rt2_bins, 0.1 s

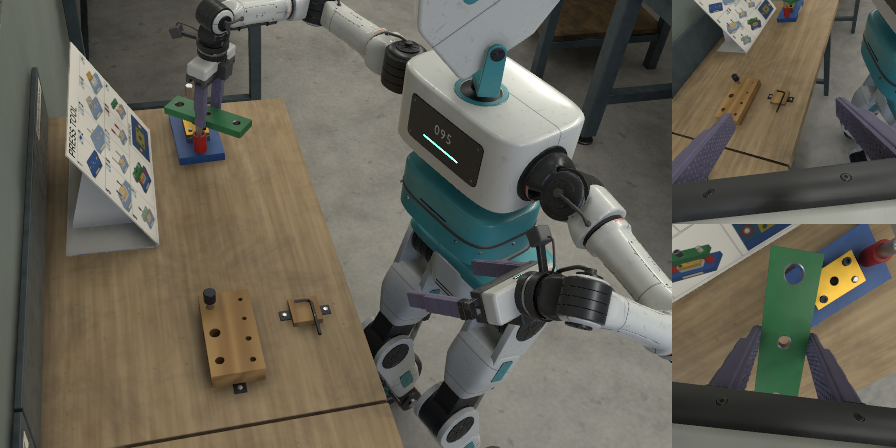R 371 -531 148, 6 -10 -99, -86 -52 0, 56. L 362 276 320, 9 -82 -57, -100 -5 -7, 128. Base. Camera 1033 856 1220, -45 -59 -68, -83 56 6

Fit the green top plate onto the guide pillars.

0 127 119 130 129 128 111 163 128 128 128 128 128 128 0 128 128 128
